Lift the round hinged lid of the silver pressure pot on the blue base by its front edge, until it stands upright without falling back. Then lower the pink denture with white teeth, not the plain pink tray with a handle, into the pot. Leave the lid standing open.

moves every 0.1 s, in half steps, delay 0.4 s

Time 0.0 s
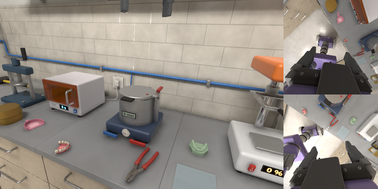C521 R501488347500600500593500538094e456437287 L368482367500600500593500538094e353446297

hold
R497510506502498500500
R495524517504494499500
R491544531509488495500
R487562544513482492500
R485572552516476490500
R485576554518472489500
R485576554520470487500
R485572552521470485500
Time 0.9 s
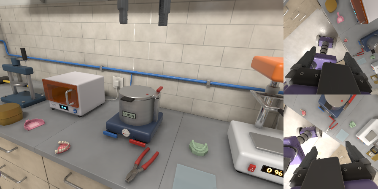C521 R499495352502600505590496544094e456437287 L368482367500600500593500538094e353446297

R486568550519472485500
R486568550519472483500
R488568551519472481500
R486568550517472481500
R485570552517472481500
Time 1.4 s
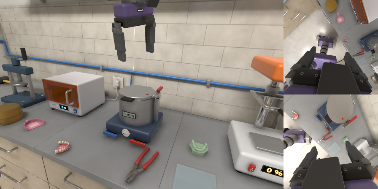C521 R495515366510597523574478563094e457438288 L368482367500600500593500538094e353446297

R487574555516474478500
R489562545513480482500
R491542531508488489500
R495526519505492493500
R496520513505494495500
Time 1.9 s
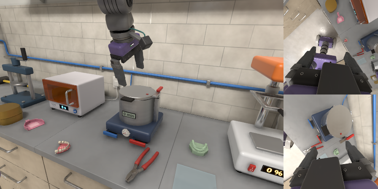C521 R491534380517589542550456574094e459439296 L368482367500600500593500538094e353446297

R496520513505494495500
R497522516503494494500
R495522515503496494500
R496516513503496494500
R496514510e499506518
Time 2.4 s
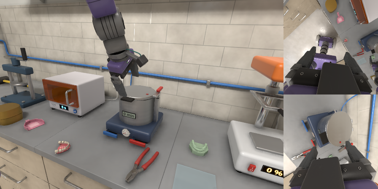C521 R489544387521584549538447575094e460441307 L368482367500600500593500538094e353446297

R499512508503498496500
R499514508503498496500
R497508508
hold
R500498500502500500500
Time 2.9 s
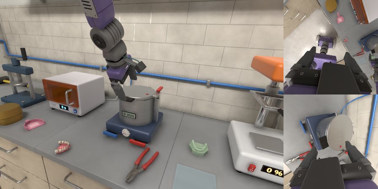C521 R488549390522583552533444576094e459443313 L368482367500600500593500538094e353446297

hold
hold
R504516511
R509530522
R512540526
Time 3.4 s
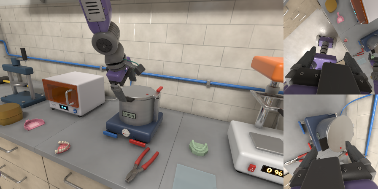C521 R488550391522582553531443576094e461444314 L368482367500600500593500538094e353446297

R512540528502500500497
R509528522
R506508513500500500490
R499478504
R498456500500500498486
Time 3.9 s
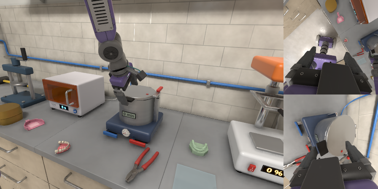C521 R489557396522582553532443576094e465448319 L368482367500600500593500538094e353446297

R498452498
R501456506e459476493
R501464506502500500500e456482499
R501462506e454482498
R499460504502500498500e456484499
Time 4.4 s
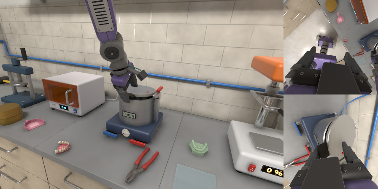C521 R490554396522582553532443576072e464449321 L368482367500600500593500538094e353446297

R501454506502500498485
R506440513504500499500
R509428520504500499470
R513420531
R521414546504500499474
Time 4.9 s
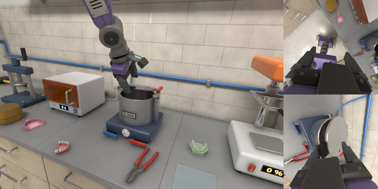C521 R490544397522581554531442575071e452444320 L368482367500600500593500538094e353446297

R526420561505500497500e467512529
R531428570505500497500
R534438577505500497500
R535446583507502497500
R535460583
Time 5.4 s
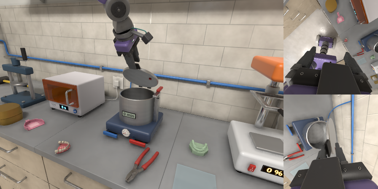C521 R493525405523579556531439573030e438442322 L368482367500600500593500538094e353446297

R534472578504500499500
R529482568
R525490559
R519496548
R514500537
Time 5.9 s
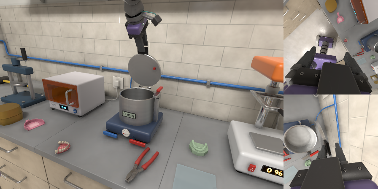C521 R502511426524577558530437571030e436451337 L368482367500600500593500538094e353446297

R509500522
R505500509
R502500502
hold
R500500500500500500504
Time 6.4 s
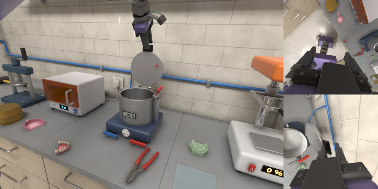C521 R507509439525577559530436571030e442463348 L368482367500600500593500538094e353446297

R497488491
R491472478500500500515
R477462458498498500500
R459460439494496499512
R440482431488494498500
R426512429486492498513
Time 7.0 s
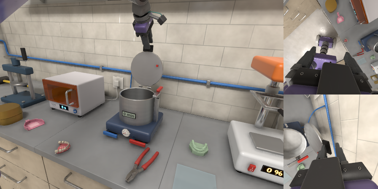C521 R507508439525577559530436571034e443463348 L368482367500600500593500538094e353446297

R422534433484490499500e451456443
R420546434480488499512e455468452
R421552436480488499500e447480465
R421556438480486499512e437492478
R419556440480486501500e440496480
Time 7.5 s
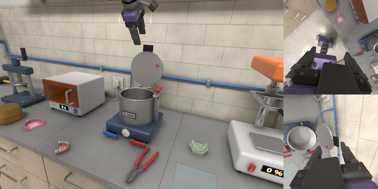C521 R495503423523580556526440576070e432449335 L368482367500600500593500538094e353446297

R419556440478486500500e449496475
R423558441478484500500
R425560441478484500500
R425564441479484503500
R426566443479484503500
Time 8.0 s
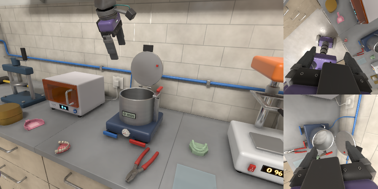C521 R474516406518588544516454587094e418444325 L368482367500600500593500538094e353446297

R430570446479484503500
R431572448479484505500e486504498
R435576451481484505500
R441580454483484505500
R446586457483484505500
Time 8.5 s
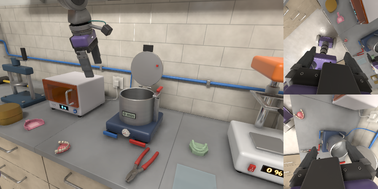C521 R453533390512595528502471596094e407444319 L368482367500600500593500538094e353446297

R450590459483486505500
R457596467485488504500
R464598472487488504500
R473596477489490506500
R482592485491490505500
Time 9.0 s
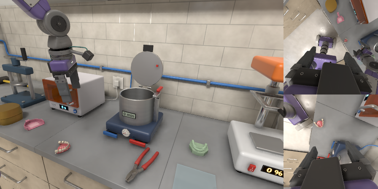C521 R436554377505599513488488599094e404446322 L368482367500600500593500538094e353446297

R491572492
R496550497e526524537
R498526500e523512520
Re511504508
hold
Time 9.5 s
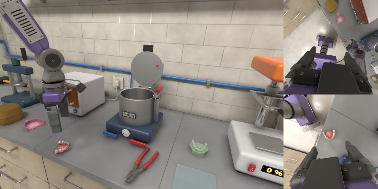C521 R428581370501600501478499598094e406457338 L368482367500600500593500538094e353446297

R500498500
R500500500500500502496
R500512500500498502500
R500526502500496500500
R500542502498494500500
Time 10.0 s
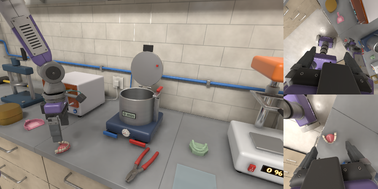C521 R427588369500600501477500597094e409461344 L368482367500600500593500538094e353446297

R498554502498492500500
R498554500500494500496
R500546500
R500534500500500502496
R500524500
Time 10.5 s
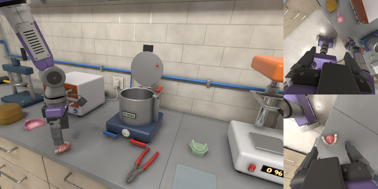C521 R427593370500600500474500597090e411464347 L368482367500600500593500538094e353446297

R500514502
hold
hold
R500500498500500500496
hold
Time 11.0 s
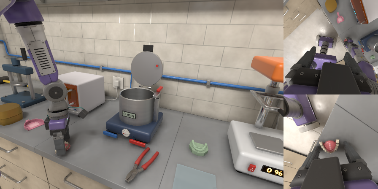C521 R427604370499600499472501596082e417473355 L368482367500600500593500538094e353446297

R500500500500500500496
hold
R500500500500500500496
hold
R500500500500500500496
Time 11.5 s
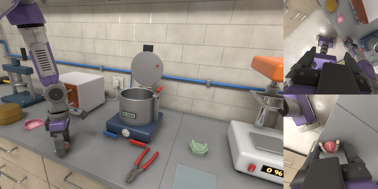C521 R427605370499600499472501596078e418473355 L368482367500600500593500538094e353446297

hold
R500500500500500500496
hold
R500500500500500500496
hold
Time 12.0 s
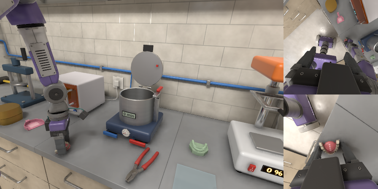C521 R427605370499600499472500596066e418473355 L368482367500600500593500538094e353446297

R500500500500500500496
hold
R500500500500500500496
hold
hold
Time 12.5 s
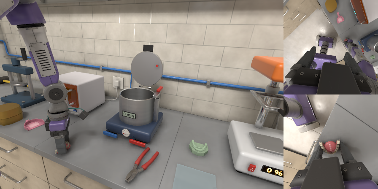C521 R427605370499600499472500596059e418473355 L368482367500600500593500538094e353446297

R500478500
R500454500500502498500
R500428500500508498500
R500410500500518500500
R504400503500526500500
R509398506500532500500
R516400511498536500500
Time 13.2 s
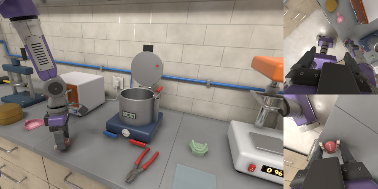C521 R427598370500600500473500596058e415470352 L368482367500600500593500538094e353446297

R522402514498538500500e473468445
R527408519498538498500e483476457
R535416522500538498500e489484470
R544426526500540500500
R550434530500540500500
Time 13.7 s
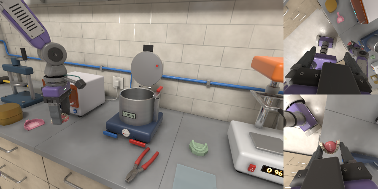C521 R429571371499600500500500600058e403455335 L368482367500600500593500538094e353446297

R557444536498538498500
R563454539498538498500
R569466540500540500500
R570476542500540500500
R574484544500538500500
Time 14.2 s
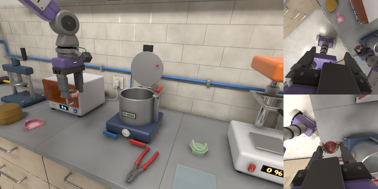C521 R440550378500600500536500593058e401451328 L368482367500600500593500538094e353446297

R575492547502538500500
R577498547502538500500
R579500547500538498500
R581500550500538498500
R585502552502538500500
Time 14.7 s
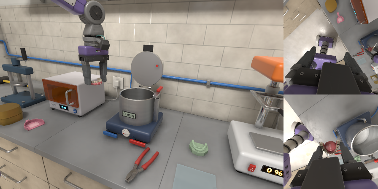C521 R459543389500600499567501574058e407458339 L368482367500600500593500538094e353446297

R586510555502536500500
R585524552502532500500
R576546545502528498500
R561568536502520498500
R537584524502510500500
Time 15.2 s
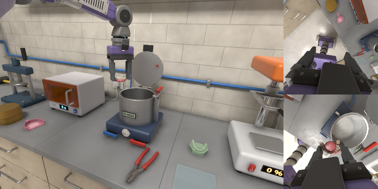C521 R481543403500600499589500546058e423470354 L368482367500600500593500538094e353446297

R514590512502504500500
R503588505
R500582500
R500576500
R500570500
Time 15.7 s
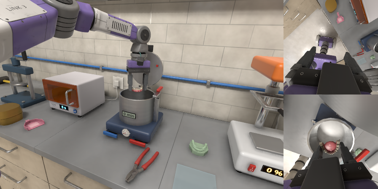C521 R497560413500600499596500528058e442489362 L368482367500600500593500538094e353446297

R500560500
R500548500
R498536500
R500524500
R500514500
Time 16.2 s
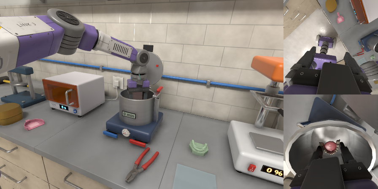C521 R497581413500600500596500528058e443500365 L368482367500600500593500538094e353446297

hold
hold
R500498500500500500520
hold
hold
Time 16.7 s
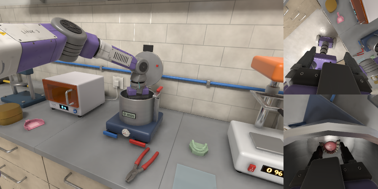C521 R497588413500600500596500528058e444505366 L368482367500600500593500538094e353446297

R500500500
hold
hold
R500498500
R500482500
R500462500
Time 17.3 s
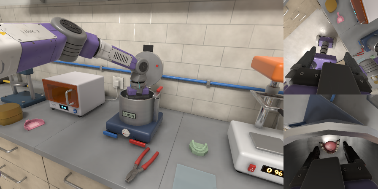C521 R497588413500600500596500528078e444505366 L368482367500600500593500538094e353446297

R500438500
R500420500
R498408500
R500404500
R500402500
R499402496498500500508
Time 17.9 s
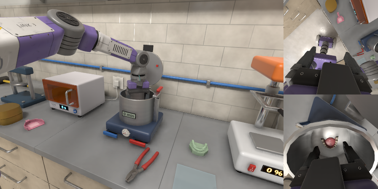C521 R497578413500600500596500528078e443500365 L368482367500600500593500538094e353446297

R489408480
R478420462500500500514
R470440446
R467460440e450434470
R474480449
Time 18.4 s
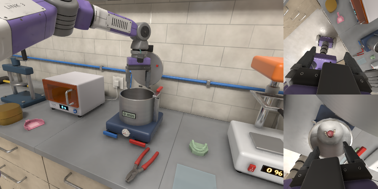C521 R496551412501600500596499528078e442487362 L368482367500600500593500538094e353446297

R481490465
R491498482
hold
R500500500
hold
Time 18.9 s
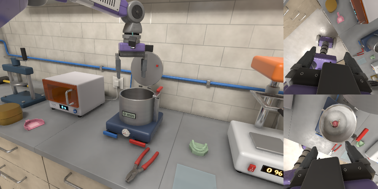C521 R489539399501600500596499528092e430471355 L368482367500600500593500538094e353446297

hold
hold
hold
hold
hold
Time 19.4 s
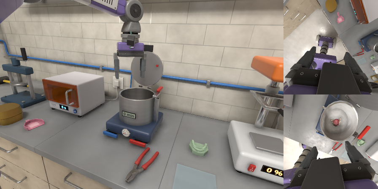C521 R488539397501600500596500528092e429469354 L368482367500600500593500538094e353446297

hold
hold
hold
hold
hold
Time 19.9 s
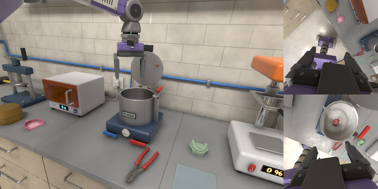C521 R488539398501600500596500528092e429469354 L368482367500600500593500538094e353446297

done
